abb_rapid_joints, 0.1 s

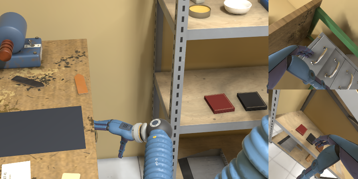R joints 60 29 -74 117 25 -93 76, 632 7 705, 0 0 -100, 100 0 0, 116, tips 15 -27 139, 23 111 142, 6 111 142, -11 111 137. L joints 7 31 -8 98 -38 -76 80, 663 609 548, 26 49 -83, -39 -73 -56, 116, tips 15 27 139, 23 -111 142, 6 -111 142, -10 -112 137. Torso joints 280. Camera -574 669 1575, 83 -11 -54, -13 -99 1
T_ROB_R: MoveAbsJ [60.4,29.4,-74.3,116.9,24.7,-92.8,76.2], vmax, fine, tool0;
T_ROB_R: g_MoveTo 116.2;
T_ROB_R: Set_thumb [15.0,-27.0,138.7];
T_ROB_R: Set_index [23.1,110.7,142.2];
T_ROB_R: Set_middle [6.1,110.9,142.1];
T_ROB_R: Set_ring [-10.6,111.5,137.5];
T_ROB_L: MoveAbsJ [7.2,30.7,-7.7,98.3,-38.4,-75.8,79.9], vmax, fine, tool0;
T_ROB_L: g_MoveTo 116.2;
T_ROB_L: Set_thumb [15.1,27.0,138.7];
T_ROB_L: Set_index [23.0,-110.8,142.2];
T_ROB_L: Set_middle [6.0,-110.8,142.1];
T_ROB_L: Set_ring [-10.4,-111.8,137.0];
Set_torso [279.9];

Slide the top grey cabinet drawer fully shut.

T_ROB_L: MoveAbsJ [7.0,31.6,-6.5,97.4,-37.4,-74.4,79.9], vmax, fine, tool0;
T_ROB_L: Set_thumb [15.1,26.8,138.8];
T_ROB_L: Set_ring [-12.2,-116.3,136.4];
